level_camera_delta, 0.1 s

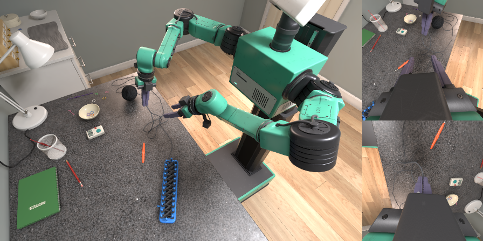R -173 649 630, -16 98 -11, -87 -19 -45, 2. L -51 600 535, -65 64 41, 53 0 84, 46. Camera 829, -1 78 63, 100 1 0

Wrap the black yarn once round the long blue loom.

R504449500496506505498 L499500510500500500500
